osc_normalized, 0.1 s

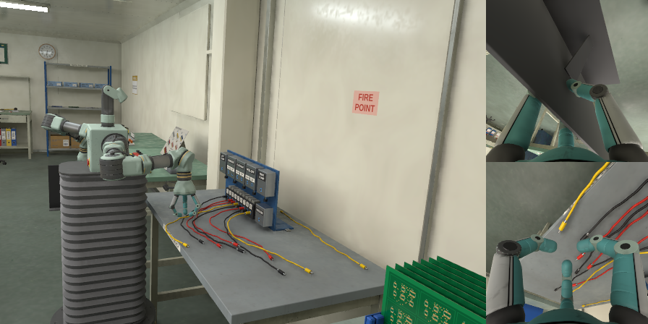R 269 -574 124, 3 -12 -99, 97 26 0, 34, tips 0 -25 133, 22 12 133, -21 12 133. L -65 677 51, -2 25 -97, 3 -97 -25, 0, tips 0 7 146, 5 -6 146, -4 -6 145. Base. Camera -179 -2113 650, 40 90 -18, 91 -40 6

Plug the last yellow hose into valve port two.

[0.012, 0.002, -0.038, 0.027, -0.048, 0.000, 0.52, 0.000, 0.000, 0.000, 0.000, 0.000, 0.000, 0.000, 0.000, 0.000, 0.000, 0.000, 0.000, 0.000, 0.000, 0.000, 0.19, 0.000, 0.000, 0.000, 0.000, 0.000, 0.000, 0.000, 0.000, 0.000, 0.000, 0.000, 0.000]
